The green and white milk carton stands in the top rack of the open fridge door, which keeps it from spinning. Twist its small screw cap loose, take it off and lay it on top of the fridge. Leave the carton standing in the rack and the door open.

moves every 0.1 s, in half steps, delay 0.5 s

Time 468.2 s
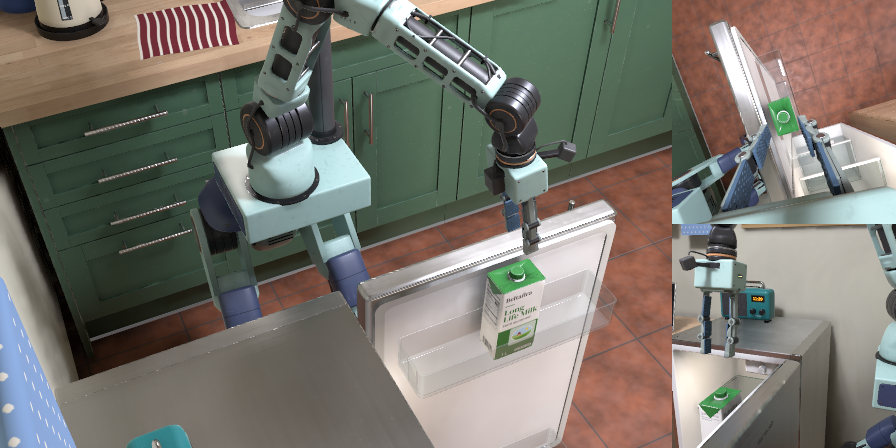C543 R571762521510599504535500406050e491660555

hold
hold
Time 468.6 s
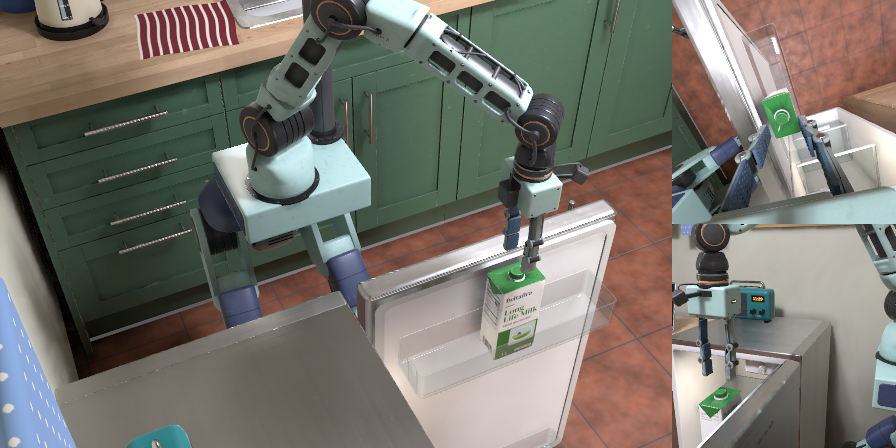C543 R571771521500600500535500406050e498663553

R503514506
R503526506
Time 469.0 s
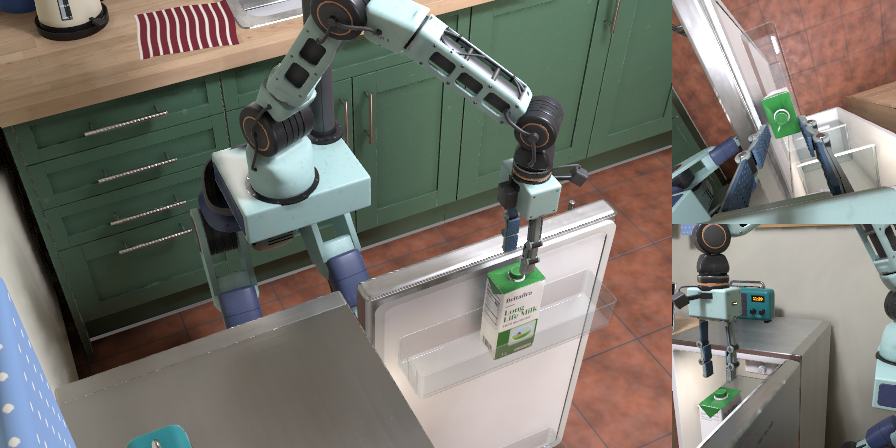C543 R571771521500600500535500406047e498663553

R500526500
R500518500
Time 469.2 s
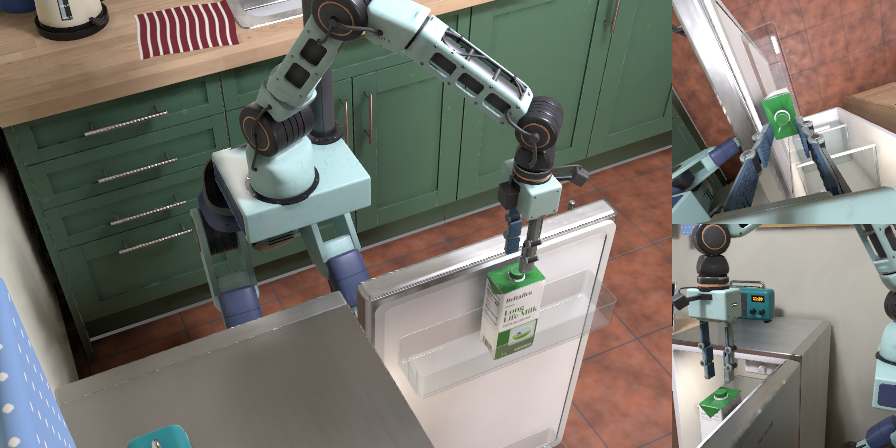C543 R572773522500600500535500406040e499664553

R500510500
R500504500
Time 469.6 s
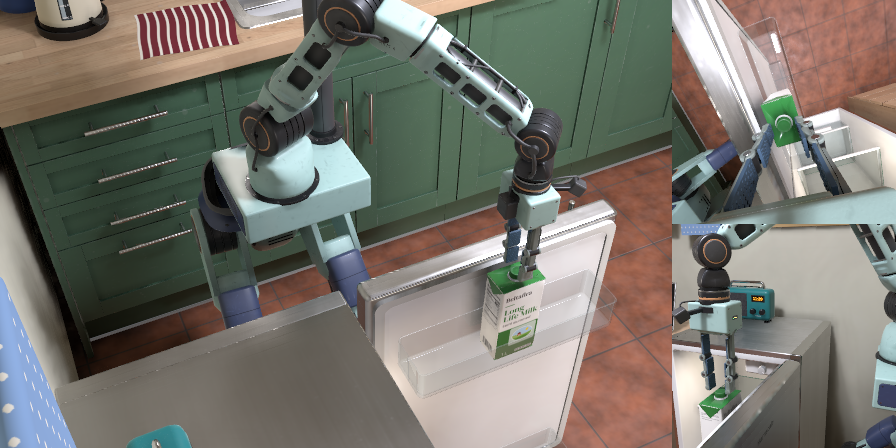C543 R572779522500600500535500406040e501665551

R500500500500500500475
hold
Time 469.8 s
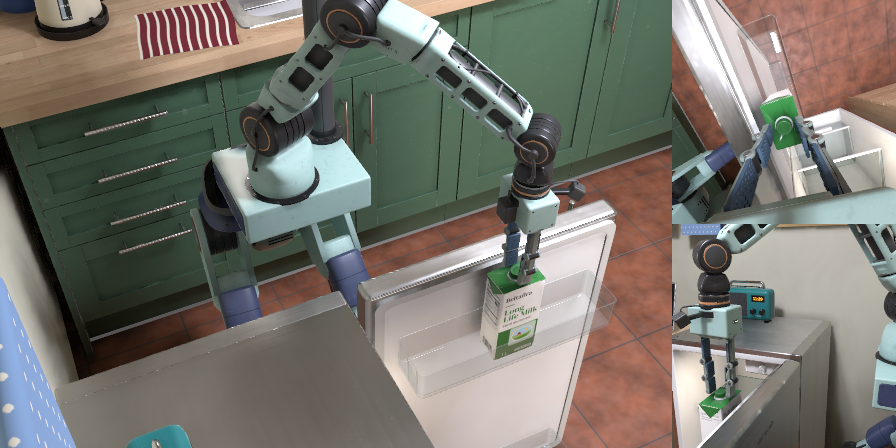C543 R572781522500600500535500406040e501666551

hold
hold
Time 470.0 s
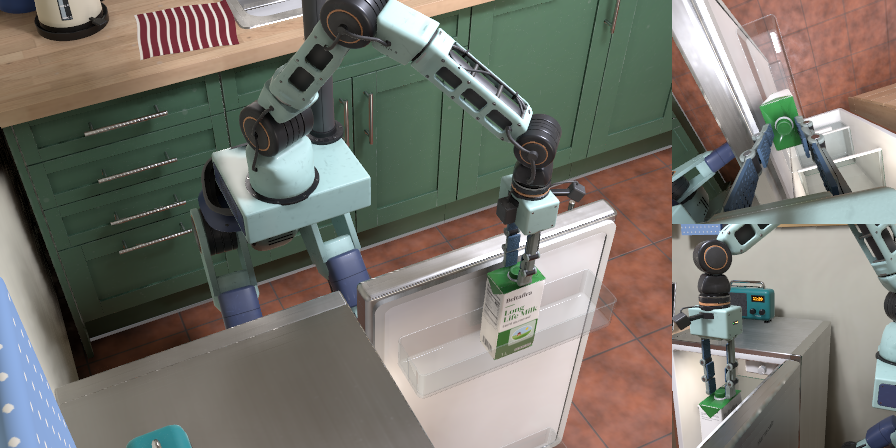C543 R572781522500600500535500406040e501666551

hold
hold
hold
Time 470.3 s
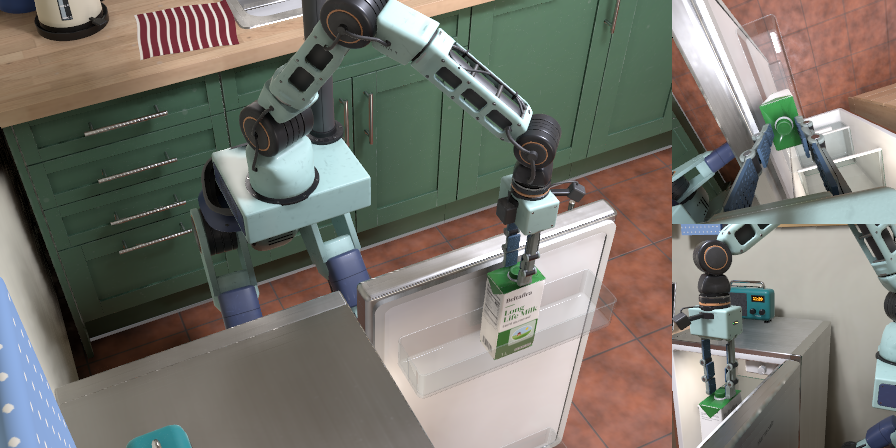C543 R572781522500600500535500406036e501666551

hold
R500500500500454500500
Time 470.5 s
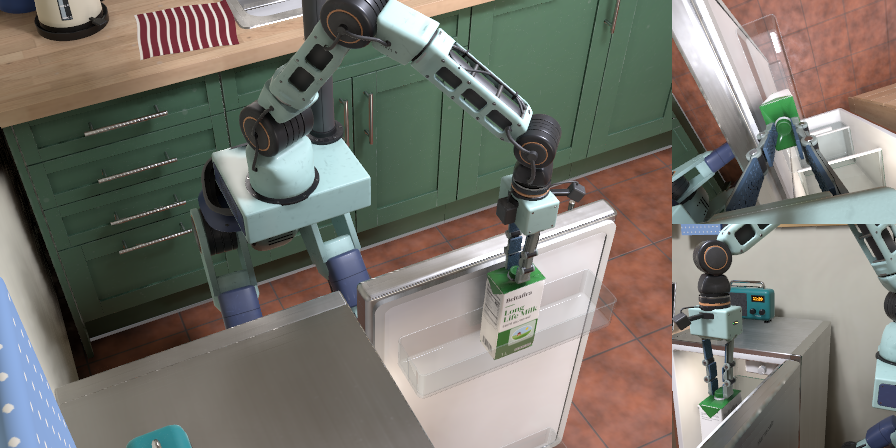C543 R572781522500600500535500406026e501666551

R500500500500408500500
R500500497500392500500e485506472
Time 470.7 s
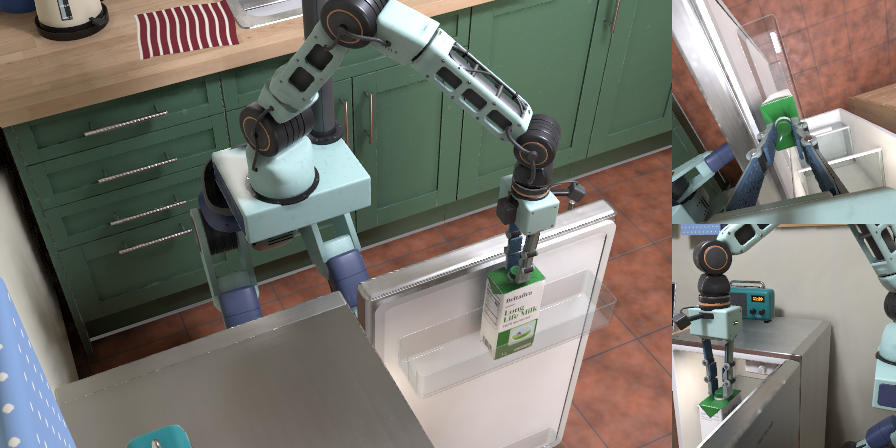C543 R572781522500600500535500406026e501666551

R500500500500392500500
R500500500500390500500
R500500500500388500500
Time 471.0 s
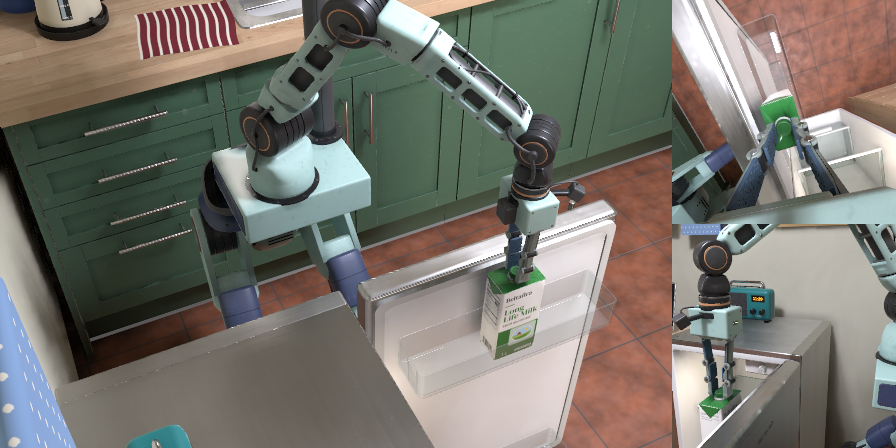C543 R572781522500600500539500408026e501666550

R500500500501388501500e486510468
R500500500500392500500
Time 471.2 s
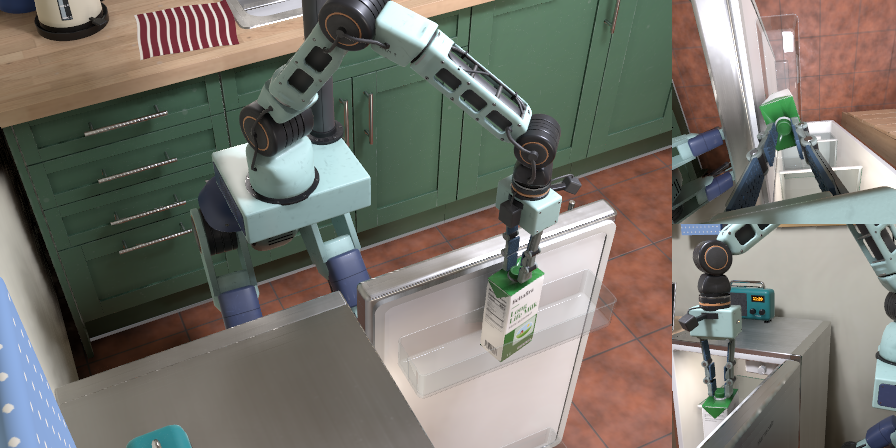C543 R572781522500600500571500430026e500666547

R500500500500392500500
R500500500499398501500
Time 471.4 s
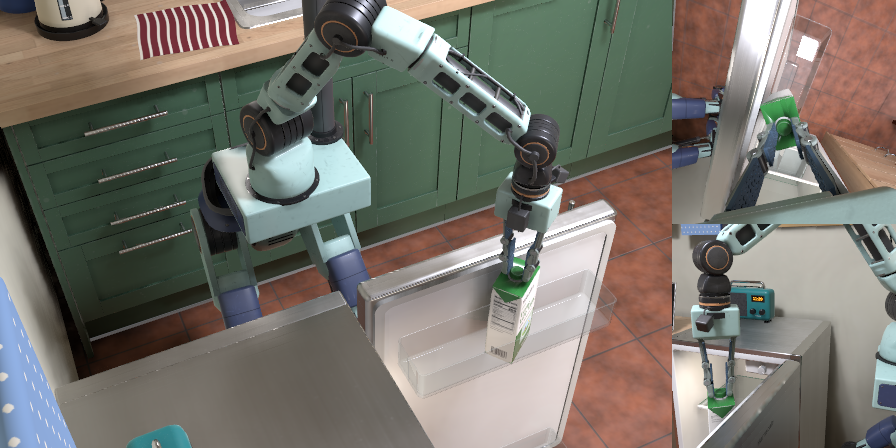C543 R572781522500600500593500464026e498667545

R500496500500436500500e489510479
R499490499500484500500
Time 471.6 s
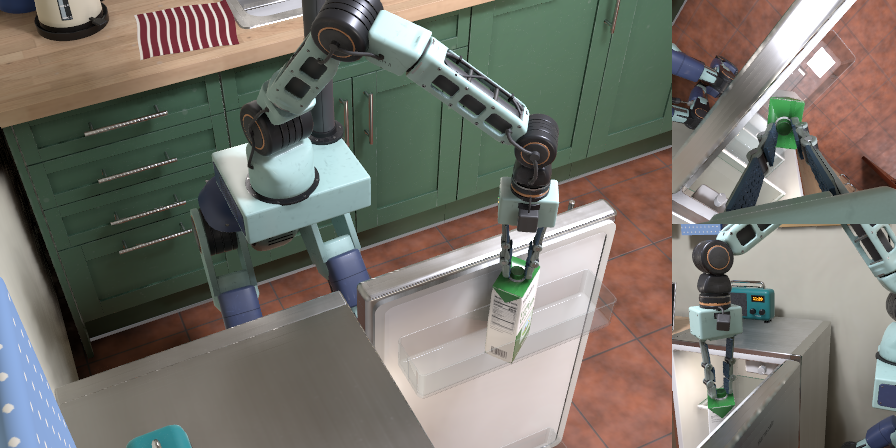C543 R572781522500600500600500506026e497668542

R500490500500532500500
R501492501500568500500
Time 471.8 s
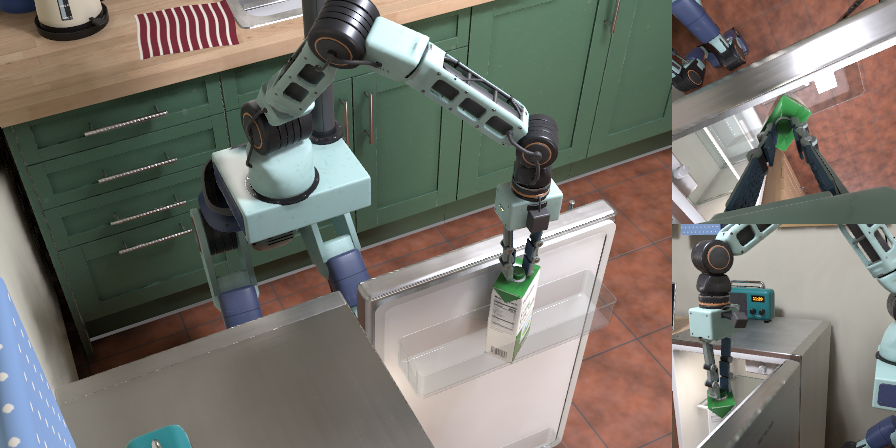C543 R572781522500600500589500545026e495669539

R501496501500584500500
R500498500500578500500
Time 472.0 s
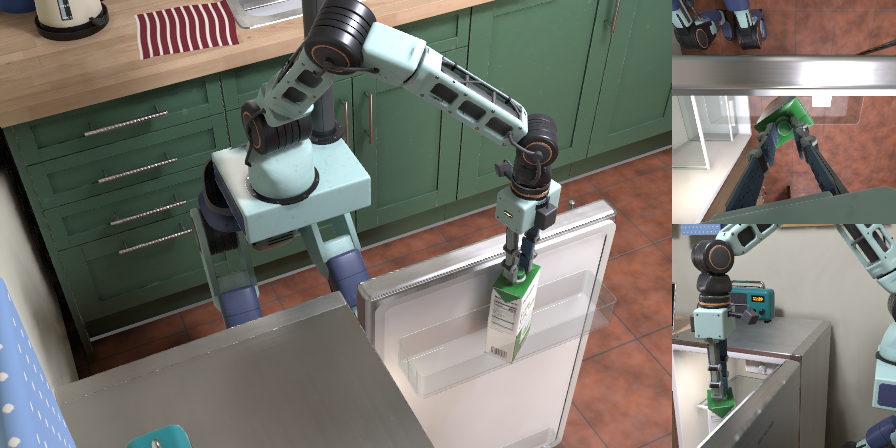C543 R572781522500600500568500573026e494670536

R500506500500548500500
R500510500499510499500
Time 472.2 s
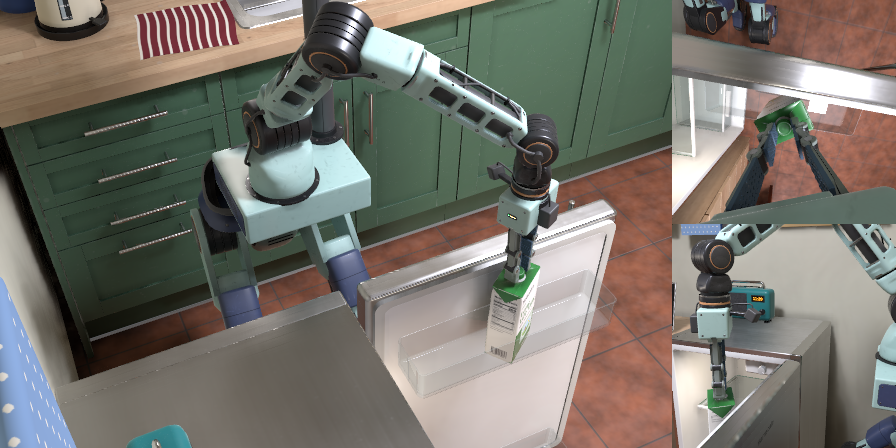C543 R572780522500600500569500573026e494670537

R500506500499460499500
R499506499500418500500e488512472
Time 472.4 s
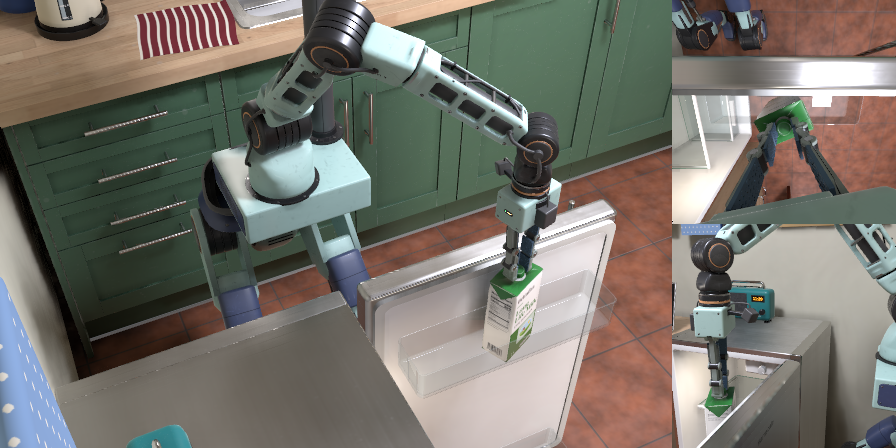C543 R572780522500600500587500549026e496669540

R499506499501402501500
R499506499500398500500
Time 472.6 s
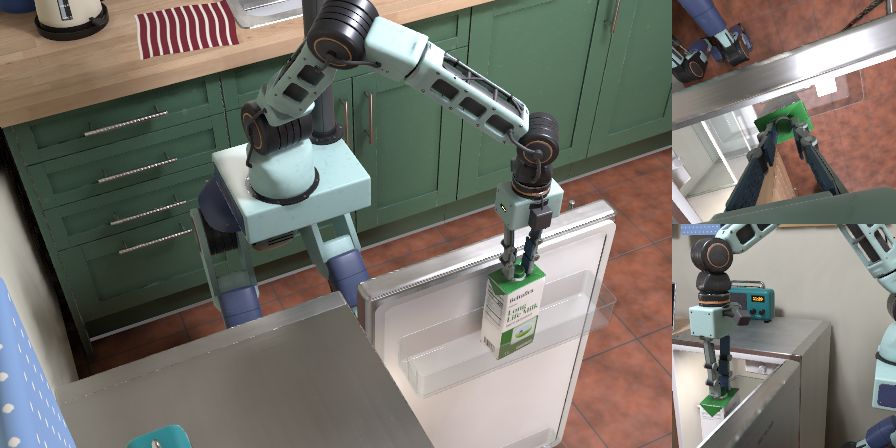C543 R572780522500600500597500524026e497668541

R499506499500396500500
R499506499500398500500e488520464
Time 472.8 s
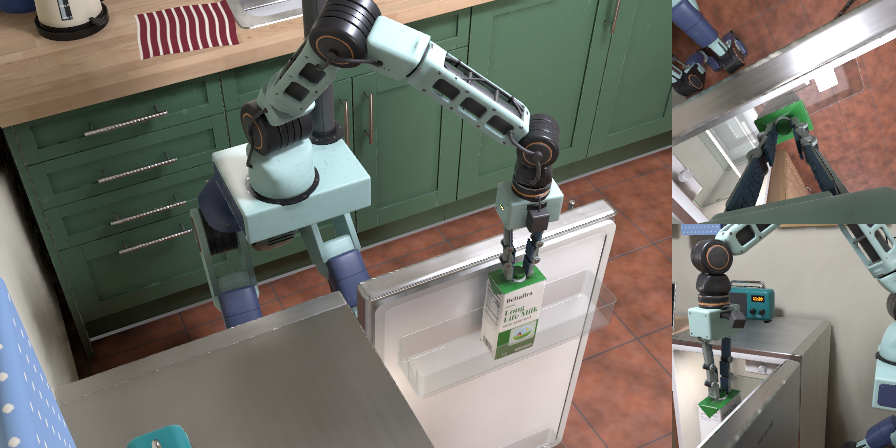C543 R572781522500600500596500527026e497668541

R500506497501396501500
R499506499501396501500
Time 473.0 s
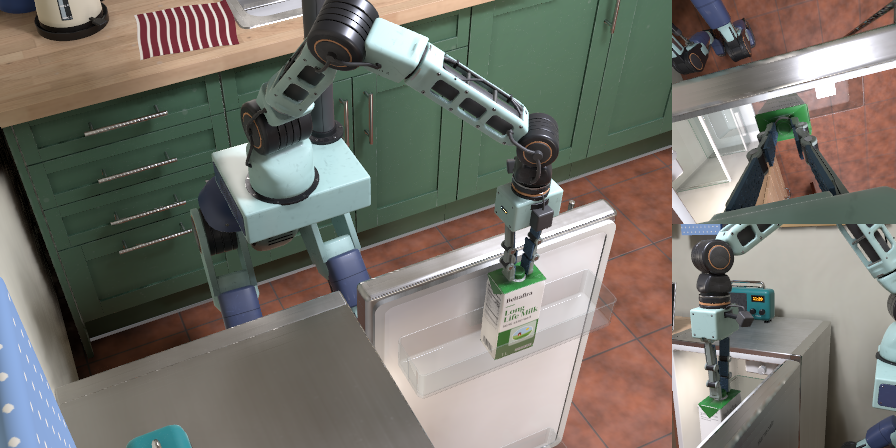C543 R572781522500600500582500558026e495670537

R499506499499398501500
R499506499499396501500e489524465
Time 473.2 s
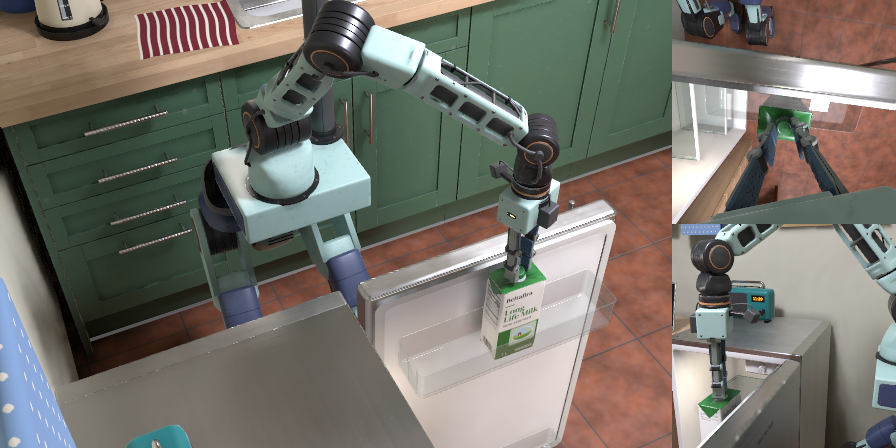C543 R572781522500600500554500584026e494671535

R499506499499396501500
R499506499499398501500
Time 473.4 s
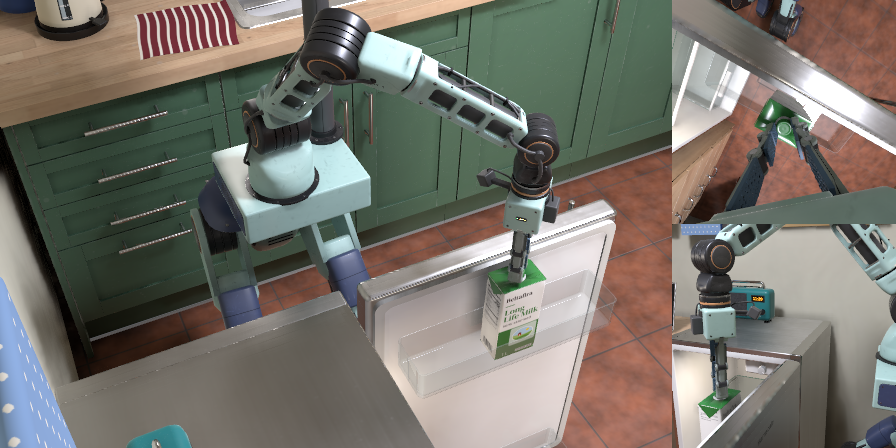C543 R572781522500600500519500598026e492673531

R499506499499396501500e490532466
R499506499499396501500
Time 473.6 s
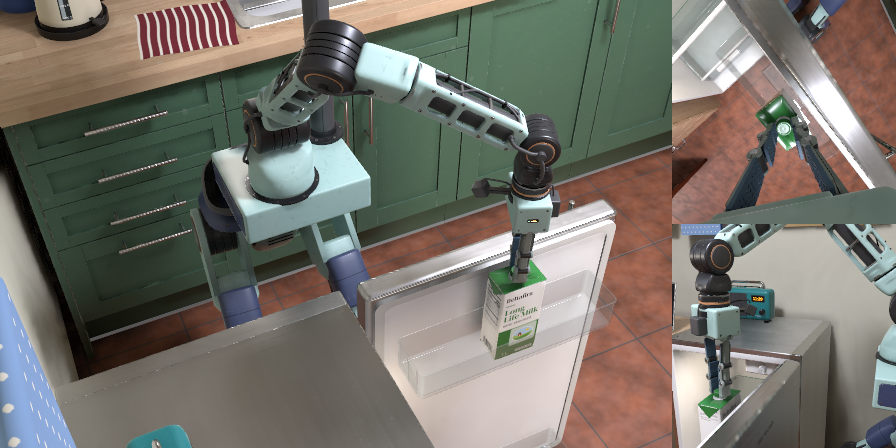C543 R572781522500600500482500598026e491675528

R499506499499398501500
R499506499499398501500
